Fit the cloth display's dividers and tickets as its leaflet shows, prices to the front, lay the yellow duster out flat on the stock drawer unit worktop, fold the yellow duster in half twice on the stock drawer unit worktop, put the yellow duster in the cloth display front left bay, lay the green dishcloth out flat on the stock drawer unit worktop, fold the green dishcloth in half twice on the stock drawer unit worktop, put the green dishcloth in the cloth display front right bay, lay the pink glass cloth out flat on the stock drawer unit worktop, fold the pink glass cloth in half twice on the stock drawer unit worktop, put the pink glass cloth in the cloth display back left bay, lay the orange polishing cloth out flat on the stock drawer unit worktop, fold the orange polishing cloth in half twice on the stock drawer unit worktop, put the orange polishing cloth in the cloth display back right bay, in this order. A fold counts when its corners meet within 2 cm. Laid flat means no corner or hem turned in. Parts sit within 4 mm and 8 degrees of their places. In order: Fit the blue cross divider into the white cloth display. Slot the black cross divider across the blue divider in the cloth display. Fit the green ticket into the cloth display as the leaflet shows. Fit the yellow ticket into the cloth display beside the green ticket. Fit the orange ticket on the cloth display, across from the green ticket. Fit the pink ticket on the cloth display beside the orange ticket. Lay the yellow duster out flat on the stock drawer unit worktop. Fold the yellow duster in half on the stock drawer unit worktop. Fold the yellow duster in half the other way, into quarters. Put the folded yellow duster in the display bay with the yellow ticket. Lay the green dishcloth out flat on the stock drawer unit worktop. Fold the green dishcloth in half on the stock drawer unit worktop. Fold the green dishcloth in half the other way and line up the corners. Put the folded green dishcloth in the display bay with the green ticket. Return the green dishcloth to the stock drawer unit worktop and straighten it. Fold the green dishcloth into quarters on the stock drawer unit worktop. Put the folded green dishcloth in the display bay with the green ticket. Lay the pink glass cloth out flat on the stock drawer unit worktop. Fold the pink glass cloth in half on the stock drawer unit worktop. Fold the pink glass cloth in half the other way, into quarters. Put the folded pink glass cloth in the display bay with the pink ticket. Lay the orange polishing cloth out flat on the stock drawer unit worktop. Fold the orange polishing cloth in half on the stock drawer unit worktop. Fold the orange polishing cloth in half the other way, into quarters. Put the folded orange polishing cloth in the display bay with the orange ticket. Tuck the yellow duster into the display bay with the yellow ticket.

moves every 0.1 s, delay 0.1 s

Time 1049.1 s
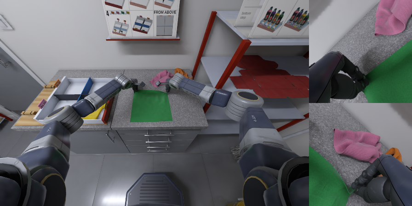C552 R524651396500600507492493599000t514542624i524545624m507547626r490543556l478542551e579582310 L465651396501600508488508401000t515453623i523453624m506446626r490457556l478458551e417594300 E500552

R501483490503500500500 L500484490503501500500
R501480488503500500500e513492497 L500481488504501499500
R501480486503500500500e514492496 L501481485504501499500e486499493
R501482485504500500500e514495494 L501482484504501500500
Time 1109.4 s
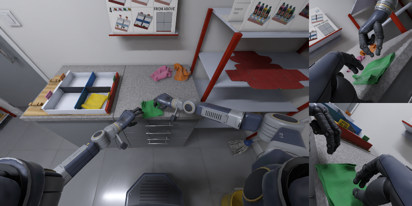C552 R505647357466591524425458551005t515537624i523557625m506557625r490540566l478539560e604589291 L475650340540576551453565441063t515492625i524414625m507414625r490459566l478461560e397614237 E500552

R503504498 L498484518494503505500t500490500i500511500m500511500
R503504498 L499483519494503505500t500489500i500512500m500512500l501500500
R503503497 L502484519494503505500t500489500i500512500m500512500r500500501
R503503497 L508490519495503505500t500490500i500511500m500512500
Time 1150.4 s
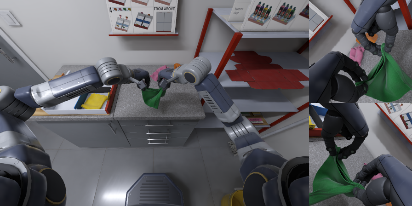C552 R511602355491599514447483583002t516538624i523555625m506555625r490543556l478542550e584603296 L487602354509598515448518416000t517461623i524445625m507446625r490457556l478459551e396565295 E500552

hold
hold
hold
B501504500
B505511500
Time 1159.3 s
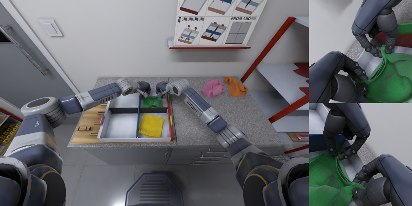C552 R509645380491599514447483583002t516537624i524554625m507555625r490543556l478542550e577611292 L486644380509599514448517416000t517461623i524445625m507447625r490457556l478459551e409582301 E500552

R500505506 L500505506e506500504
R500503504 L500503504e504501503
R500501501 Le503501501
Ri498491497
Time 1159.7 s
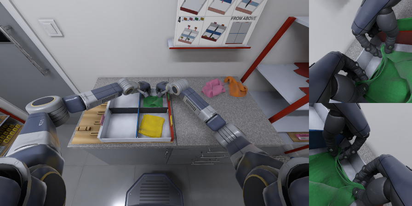C552 R509646383491598515447483583002t516538624i524554625m507555625r490543556l478542550e576611293 L486646383509599514448517416000t517461623i524445625m507446625r490457556l478459551e410582302 E500552

L500500498
hold
L500500499
Rm498490496
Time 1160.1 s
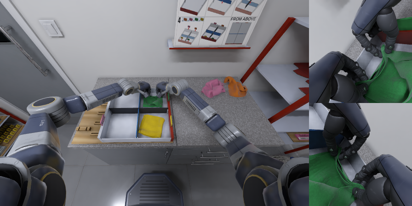C552 R509647383491598515447483583002t516537624i525554626m507555625r490543556l478542550e576611293 L486647383509599514448517416000t517461623i524445625m507446625r490457556l478459551e410583302 E500552

R501500500
hold
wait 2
R501499498t500516494i497492497m500493496r500500501l500500501 Lt500487495i498507497m499506497r500500501
Rt500509497i498497498m501498498r500498503 L500499498t499495498i499502499m499501499r500502503l500501501
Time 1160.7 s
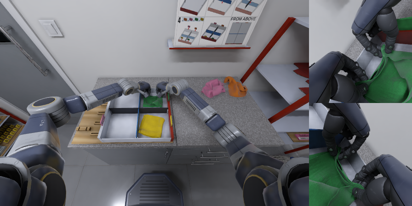C552 R509647383491598515447483583002t516537624i525554626m505553626r490543556l478542550e576611293 L486647383509599514448517416000t517461623i524445625m507446625r490457556l478459551e410583302 E500552

R500499497t499495500i499508500m501509500r500499505l501498505 L500498497t499507500i500492500m500491500r500501505l501502506
R500499496t499497500i500504500m501505500r500498505l501497508 L500498496t499506501i500495501m500493501r500502505l501502507
R500498497t499487500i500513500m500513500r500499504 L500498497t499515501i500486500m500486500r500501504
R500497499i500510500r500500502 L501497498t499511501i500491500m500491500r500500502l500500503
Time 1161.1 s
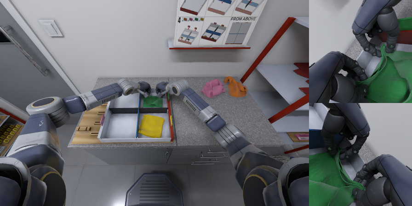C552 R509647382491598515447483583010t516534624i524559626m506560625r490541561l479539557e576611292 L486647382509599514448517416012t515466624i524439626m506439625r490459562l479461557e410583302 E500552

R500494500t500492500i500507500m500507500r500500502 L501495500t500507500m500494500r500500502
R500492500t500498500r500500502 L501493501i500499500r500500502l500500501
R500491502r500500502 L500491502r500500502
R500489503r500500502 L500489503r500500502
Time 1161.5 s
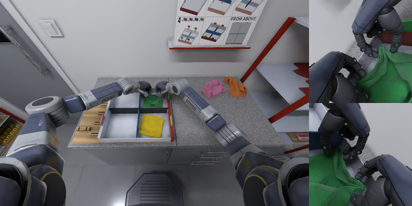C552 R509645383491598515447483583028t515525624i524568626m506568625r490541564l479539559e576610293 L486645383509599514448517416028t515475624i524432625m506431625r490459564l479461559e410582302 E500552

R500487503 L500486502e501490504
R500484502 L501484501e500489504
R500481501e503490509 L501482500e499490503
R500480499 L500481499e498491501
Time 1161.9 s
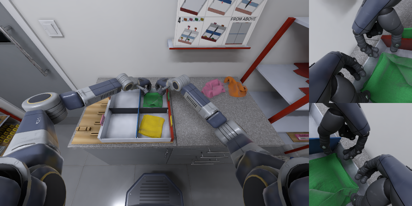C552 R509639384491598515447483583028t515525624i524568626m507568625r490541566l479539559e577607296 L486638384509599514448517416028t515475624i524432625m506431625r490459566l479461559e409577303 E500552

R502482496500498500500 L496483497500501500500e495492499
R503485492500496500500 L493487493500502500500e492494496
R505484489500495500500 L490486490500503500500e488494494
R506481486500493500500 L488484488500504500500e486493492
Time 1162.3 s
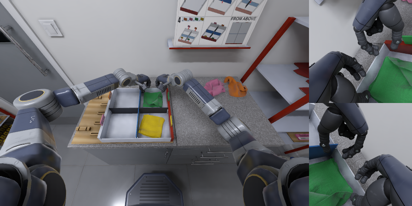C552 R510632382490598514444483581028t515525624i524568626m507568625r490541566l479539559e580605296 L484632382509599514446517417028t515475624i524432625m506431625r490459566l479461559e405574302 E500552

R506484482499492500500 L487485487500504500500e485493490
R505488479499491500500 L487485486500505500500
R505494476499490499500 L488488483500506500500
R506496475499490499500 L489490480500507500500
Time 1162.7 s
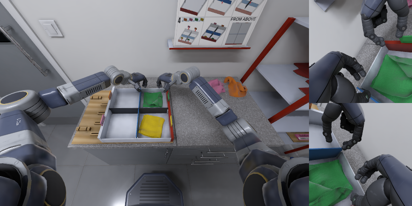C552 R512626376489599513436483575028t515525624i524568626m507568625r490541566l479539559e583605294 L479626378510599514442517421028t515475624i524432625m506431625r490459566l479461559e400572298 E500552

R505497474499490499500 L490491479500508500500
R505497475498490499500 L491491480500507500500
R504497480498492499500 L493493484499506500500
R503498487499495500500 L495495488499504500500e494498494
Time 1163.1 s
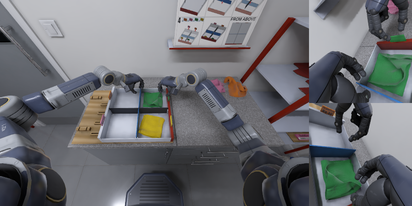C552 R515624364489599509424486563028t515525624i524568626m507568625r490541566l479539559e588607289 L474622369512598513433518428028t515475624i524432625m506431625r490459566l479461559e392572290 E500552

R502499493500497500500 L497497494e497498497
hold
hold
R500499499
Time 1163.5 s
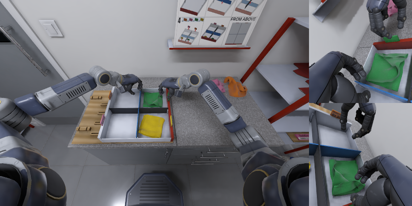C552 R515624362489599509421486560028t515525624i524568626m507568625r490541566l479539559e589608289 L473621367512599512431517430028t515475624i524432625m506431625r490459566l479461559e391571289 E500552

hold
hold
L501499498
hold
hold
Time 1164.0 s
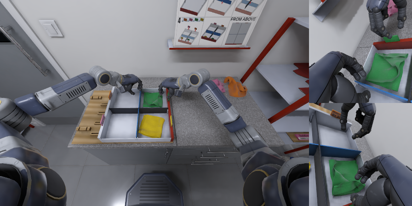C552 R515624362489599509421486560028t515525624i524568626m507568625r490541566l479539559e589607289 L473621366512599512431517430028t515475624i524432625m506431625r490459566l479461559e391571289 E500552

L500499499
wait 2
R498503499499498499500t500499500 L497499499500501500500
R496506500499495498500i500501500m500501500 L493499498500502500500
R493509501499491497500 L489498498500503500500
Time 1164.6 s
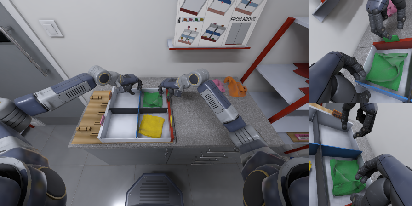C552 R515625362490599507420487559028t515525624i524568626m507568625r490541566l479539559e588607289 L472621366512599512430517430028t515475624i524432625m506431625r490459566l479461559e391571289 E500552

R491510501498489497500t500498500i500502500m500502500 L487498498500504500500
R490511501498489497500t500499500 L486498497500504499500
R491511501499489497500t500498500i500502500 L486498497500504500500
R491512501499489497500t500499500m500501500 L487498497500504500500e496502495
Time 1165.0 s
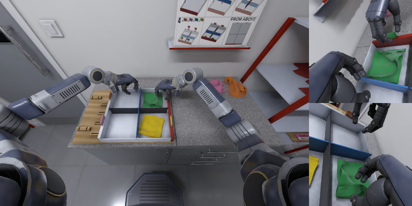C552 R511631363494600503410493543032t515523624i524570626m507570625r490541566l479539559e585604295 L466620366513598511426517435028t515475624i524432625m506431625r490459566l479461559e389574285 E500552

R492512501498489497500e491491514 L487498497500504500500
R493513501498490497500 L486498497500505500500
R494514501499492497500 L485498497500506500500
R496517499500495498500 L484500497500506500500
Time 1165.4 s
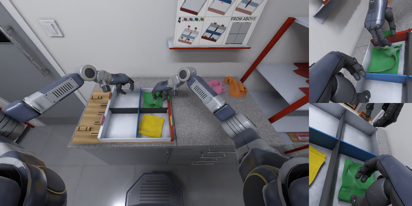C552 R507636363499600500404499529033t515523624i524571626m507571625r490541566l479539559e581601299 L459619365514598510421517441028t515475624i524432625m506431625r490459566l479461559e387575281 E500552

R498516499500497499500 L484500497500506500500
R499513499500498499500 L487499497500505500500
R500508499500498500500 L492498497500504500500
R501504499 L497499498
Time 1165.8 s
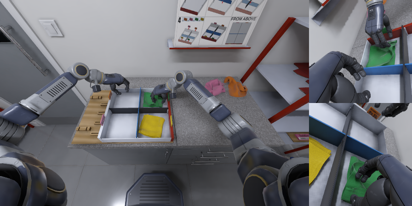C552 R507642363500600500403500526033t515523624i524571626m507571625r490541566l479539559e579602299 L453619364515598509417518447028t515475624i524432625m506431625r490459566l479461559e386578279 E500552

hold
hold
hold
hold
R502504498500499500500
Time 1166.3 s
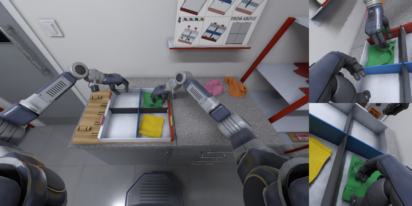C552 R507643364500600500403500525033t515523624i524571626m507571625r490541566l479539559e579603299 L453619364515598509417518447028t515475624i524432625m506431625r490459566l479461559e386578280 E500552

R503508497500498500500
R503510498
R502509499
R501505499
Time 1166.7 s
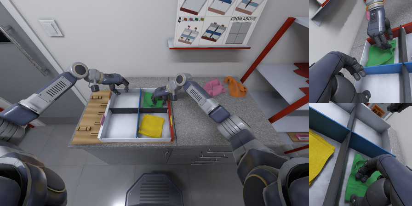C552 R507647363500600499403500524033t515523624i524571626m507571625r490541566l479539559e578604298 L453619364515598509417518447028t515475624i524432625m506431625r490459566l479461559e386578280 E500552

Rt500503500i500497500m500497500
R502500498t500504499i500497499m500498499
R504499498t500503500i500496500m500497500
R505499498t500503500i500495500m500495500
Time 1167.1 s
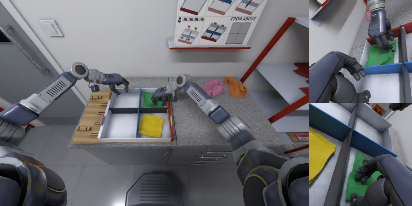C552 R508647363500600500403500524027t515526624i524568625m507569625r490541566l479539559e579604297 L453619364515598509417518447028t515475624i524432625m506431625r490459566l479461559e386578279 E500552

R504498498
Rt500499500i500499500m500499500
R501499498t500505499i500497499m500498499
Rt501510498i499495499m500496499r500500497l500501498
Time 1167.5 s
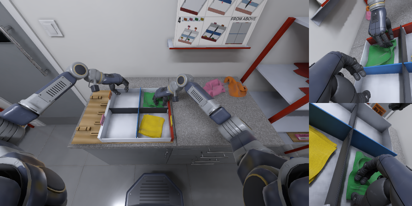C552 R509647363500600500403500524023t515527624i524565625m507565625r490541566l479539559e579605297 L453619364515598509417518447028t515475624i524432625m506431625r490459566l479461559e386578280 E500552

Rt501514497i499493498m499494498l501500497
Rm499495498r500500497l501500497
Rt500505499i500497499r500500497l501501498
Rt500498501i500500501m500499501l500500498
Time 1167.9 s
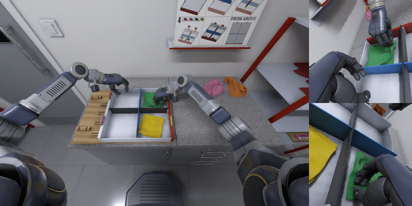C552 R509647363500600500403500524002t516541621i523557623m506559623r490541561l479540556e579605297 L453619364515598509417518447028t515475624i524432625m506431625r490459566l479461559e386578280 E500552

Rt499495501m501501501r500500497l500500498
R500499499500500498500t499495502i500502501l500500498
R499498499499500494500t499494502i501503501m500503501r500500501l500500501
R498497499498500490500t500492502i501507501m500506502l500499502
R498499499497500488500t500491501i501508500m500507501r500500506l500499505
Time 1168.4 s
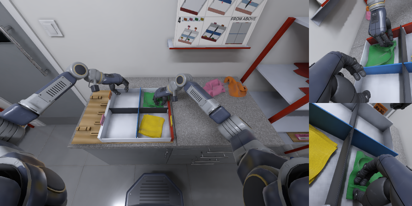C552 R509647363506600498403506524012t515534624i523560625m506561624r490540560l479539555e578602300 L453619364515598509417518447028t515475624i524432625m506431625r490459566l479461559e386578280 E500552

R498501499497500487500i500506500l500500504e488482517
R498502500497500488500e487483516
R499502500497500490500t500499500
R501503499l500500501
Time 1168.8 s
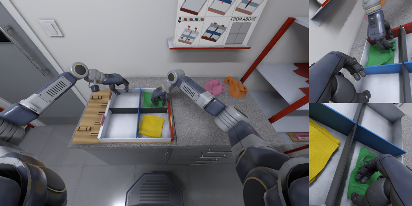C552 R509647363524597494406525523026t515526624i524567625m506567625r490540566l479539559e573595306 L453619364515598509417518447028t515475624i524432625m506431625r490459566l479461559e386578280 E500552

R502502499
Rm500501501
hold
Rm500501501
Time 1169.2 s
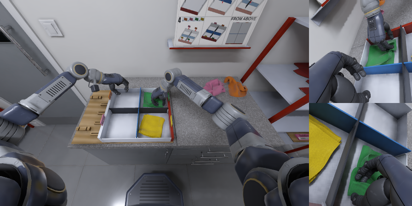C552 R509648363526596493407527523026t515526624i524567625m506567625r490540566l479539560e572595306 L453619364515598509417518447028t515475624i524432625m506431625r490459566l479461559e386578279 E500552

hold
Rm500501500
hold
hold
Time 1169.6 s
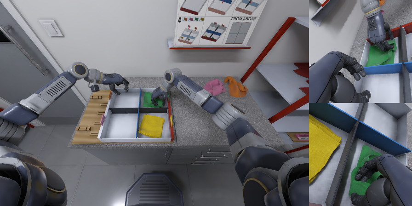C552 R509648363526596493406527523026t515526624i524567625m506568625r490540566l479539560e572595306 L453619364515598509417518447028t515475624i524432625m506431625r490459566l479461559e386578279 E500552

R503500499
R505500499t500502500m500499500
R506500500t501507499i500497500m500496499r500500499l500500499
R505500501t500504500i500496500m500496500r500500501
R505499500t500505499m500497499r499500500
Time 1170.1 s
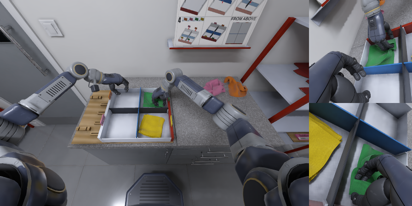C552 R510648363526596493406527523021t516530624i524566625m506566625r490540565l479539559e573595306 L453619364515598509417518447028t515475624i524432625m506431625r490459566l479461559e386578279 E500552

Rt501511497i499494499m500494498r500500497l501501498
R502499499t502518494i499492497m499491496r500500497l501501497
Rt501514496m499493498r500500497
Rt500505498i500497499r500500497l500500498
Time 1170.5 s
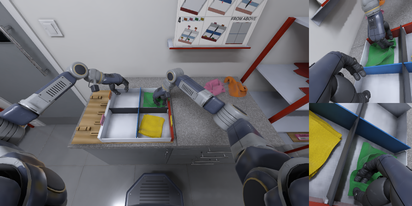C552 R511648363526596493406527523000t517544620i523558623m506558622r490540563l479540557e574595306 L453619364515598509417518447028t515475624i524432625m506431625r490459566l479461559e386578279 E500552

Rt499498501i500500501m500500501l500500498
Rt499495502i500501501m501502501r500500497l500500498
Rt499494503m501502502r500500497l500501498
Rr500501498l500501498
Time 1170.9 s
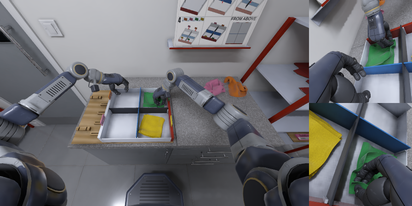C552 R511648363526596493406527523000t516542621i523558624m506557623r490540560l479540555e574595306 L453619364515598509417518447028t515475624i524432625m506431625r490459566l479461559e386578279 E500552

Rt500496502i501501501m500501501
Rt500492501i501504501m500506501r500499504l501498504
Rt500493501r500499504l500499503
Rm500506501
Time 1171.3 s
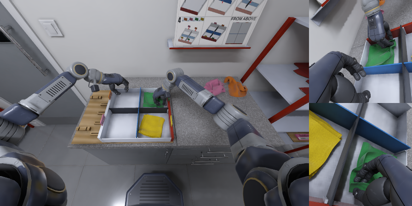C552 R511648363526596493406527523013t515534624i524561625m506561625r490540561l479539555e574595306 L453619364515598509417518447028t515475624i524432625m506431625r490459566l479461559e386578279 E500552

Rm500501500r500500502l500500502
Rr500500502
Rr500500502
Rr500500502l500500502
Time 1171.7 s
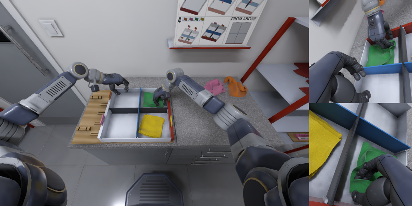C552 R511648363526596493406527523018t515531624i524563625m506564625r490540564l479539557e574595306 L453619364515598509417518447028t515475624i524432625m506431625r490459566l479461559e386578279 E500552

Rt500503500i500497500m500497500r500500502l500500502
Rt500505499i499498500m500499500
R500500500501500501500t500503500i500498500m500498500
R500501500501500502500t500504500i500496500m500496500
R500501499501500503500i500496500
